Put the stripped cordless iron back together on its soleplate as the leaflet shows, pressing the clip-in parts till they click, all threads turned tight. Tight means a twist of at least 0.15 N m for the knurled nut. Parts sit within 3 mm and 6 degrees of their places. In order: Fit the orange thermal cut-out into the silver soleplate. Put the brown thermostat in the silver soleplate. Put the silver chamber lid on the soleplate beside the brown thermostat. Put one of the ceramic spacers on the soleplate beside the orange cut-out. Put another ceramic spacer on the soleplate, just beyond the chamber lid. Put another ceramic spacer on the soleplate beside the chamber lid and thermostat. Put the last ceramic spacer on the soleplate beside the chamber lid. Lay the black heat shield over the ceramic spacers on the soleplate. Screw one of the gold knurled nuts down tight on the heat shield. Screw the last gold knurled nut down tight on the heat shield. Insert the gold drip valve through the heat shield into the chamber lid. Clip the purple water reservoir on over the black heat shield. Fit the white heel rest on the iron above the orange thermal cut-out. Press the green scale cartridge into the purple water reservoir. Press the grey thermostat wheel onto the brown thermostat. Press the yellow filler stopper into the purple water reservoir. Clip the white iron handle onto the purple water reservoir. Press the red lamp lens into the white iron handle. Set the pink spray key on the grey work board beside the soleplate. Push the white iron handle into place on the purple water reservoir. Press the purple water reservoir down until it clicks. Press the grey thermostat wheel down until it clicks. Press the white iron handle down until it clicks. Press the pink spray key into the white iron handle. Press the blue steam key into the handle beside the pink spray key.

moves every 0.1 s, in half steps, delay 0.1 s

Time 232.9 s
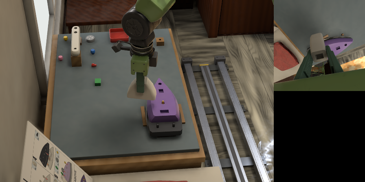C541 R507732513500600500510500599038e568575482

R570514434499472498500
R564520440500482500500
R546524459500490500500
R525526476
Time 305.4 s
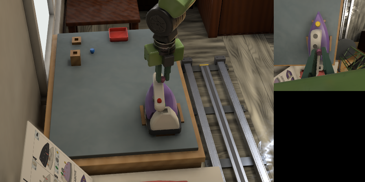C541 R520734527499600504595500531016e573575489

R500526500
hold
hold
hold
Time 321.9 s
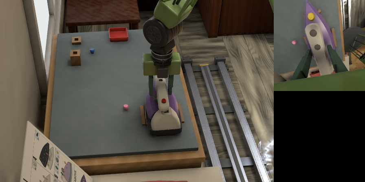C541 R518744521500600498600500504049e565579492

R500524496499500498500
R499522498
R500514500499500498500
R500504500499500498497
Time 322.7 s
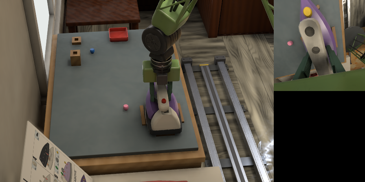C541 R519749521502600498600498503043e561582494

R504502500
R506500499
hold
hold
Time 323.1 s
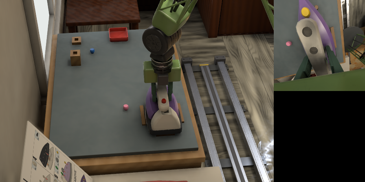C541 R520749521503600498600497504039e561582494

hold
hold
hold
R500500500499500498495
hold
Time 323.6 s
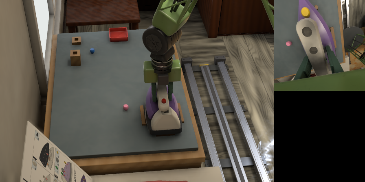C541 R520749521503600498600497504038e561582494

hold
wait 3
R499498498
hold
R501500497
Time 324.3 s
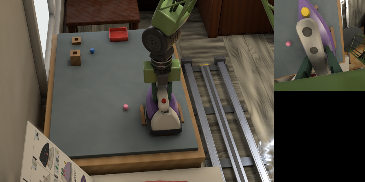C541 R520748521504600497600496504036e561582494

hold
hold
R500502500
R500504500
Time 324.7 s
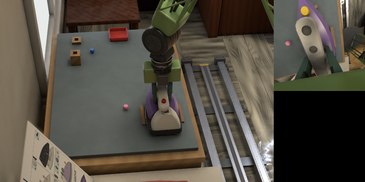C541 R520749520504600497600496504036e561582494

hold
hold
hold
R498502501501498502500
R498504501503498503500
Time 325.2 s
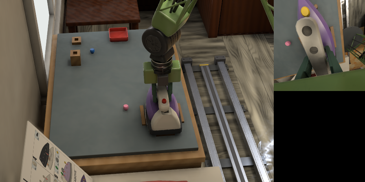C541 R520749520503600498600497504036e561582494

R500506500503500503500
R500506500502500504500
hold
hold
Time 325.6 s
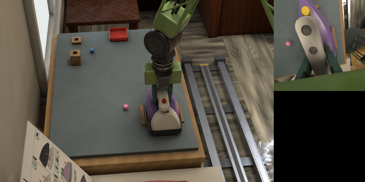C541 R520750521501600499600499504036e561582494

hold
R500500500
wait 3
R500500500500500500507
hold
hold
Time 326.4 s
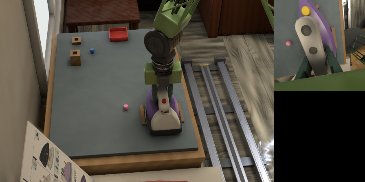C541 R520750521501600499600499504043e561582494

hold
hold
R500504500
R500506500503500501500
R500510500
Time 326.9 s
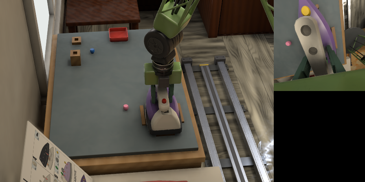C541 R520750521500600500600500504043e561582494

R500514500
R500520500
R500524500
R500530500
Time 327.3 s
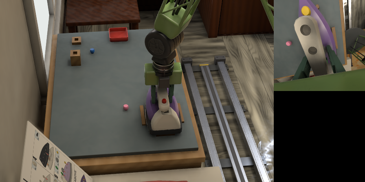C541 R520750521500600501600500504043e560582494

R500532500
hold
R501526502
R501512502
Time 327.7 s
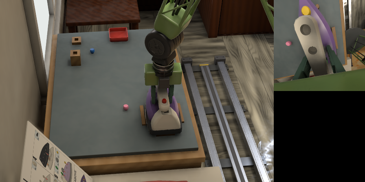C541 R520751520500600500600500504043e560582494

R501504502
R501502502
hold
R500502500
hold
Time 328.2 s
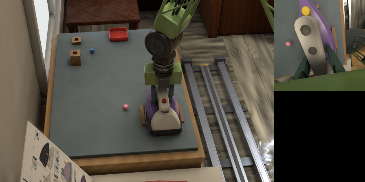C541 R520751521500600500600500505043e560582494

R502500499
R503498501499500498500
R501496502
R500496500
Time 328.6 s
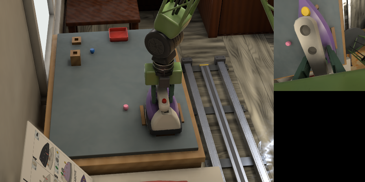C541 R520750521501600500600499504043e561582494

hold
hold
R500502500500500500485
hold
R500500500
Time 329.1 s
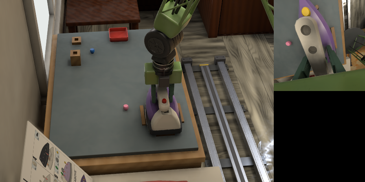C541 R520750521501600500600499504039e561582494

hold
hold
hold
R500500500500500500490
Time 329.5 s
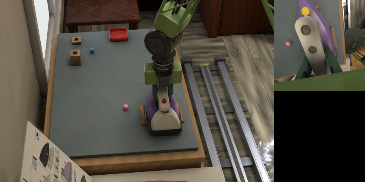C541 R520750521501600500600499504036e561582494

hold
hold
hold
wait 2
R500508500
